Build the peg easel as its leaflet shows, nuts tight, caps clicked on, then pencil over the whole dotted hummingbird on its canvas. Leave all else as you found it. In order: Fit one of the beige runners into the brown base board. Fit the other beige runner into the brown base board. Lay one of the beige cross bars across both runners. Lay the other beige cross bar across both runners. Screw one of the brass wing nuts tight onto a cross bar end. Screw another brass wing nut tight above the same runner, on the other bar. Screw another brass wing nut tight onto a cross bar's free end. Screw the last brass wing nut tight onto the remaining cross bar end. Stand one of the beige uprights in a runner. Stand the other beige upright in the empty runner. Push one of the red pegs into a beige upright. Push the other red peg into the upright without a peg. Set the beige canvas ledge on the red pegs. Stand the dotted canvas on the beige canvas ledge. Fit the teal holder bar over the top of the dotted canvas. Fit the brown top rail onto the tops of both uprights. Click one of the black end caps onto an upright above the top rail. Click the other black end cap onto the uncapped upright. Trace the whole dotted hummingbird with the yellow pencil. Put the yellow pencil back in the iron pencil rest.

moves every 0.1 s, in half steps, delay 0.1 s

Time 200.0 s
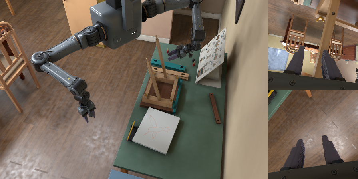C550 R432815461506600498425503434042e367731506 L564805594417555504496501400040e612726655

B509486553
B506489541
B504493527
B502497512
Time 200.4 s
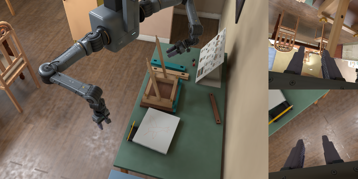C550 R451815450506600499435503424042e383731482 L563805601417555492510501400040e600726670

B501497509
B501493521
B501488538
B502484552
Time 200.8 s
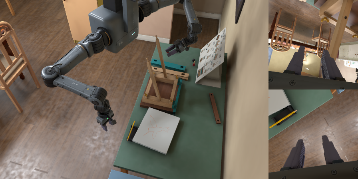C550 R459815447506600499440503420042e388731476 L561805604418555487516501401040e596726674

B503480562
B504478568
B504478568
B503480565
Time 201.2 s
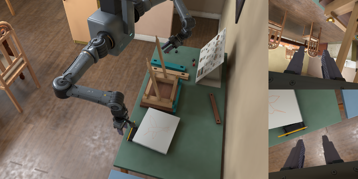C550 R484815439506600500456503410042e408731456 L554805613422555471535501406040e576726688

B503482558
B502485547
B501490532
B501495516
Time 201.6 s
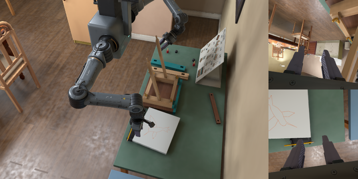C550 R506815437506600501471503404042e430731439 L547805620428555459550501413040e554726697

hold
hold
hold
hold
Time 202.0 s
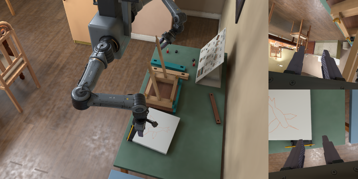C550 R508815437506600501473503404042e434731437 L546805620428555458551501414040e551726698

hold
L504502501
L526514504506498492500
L552530507512498486490
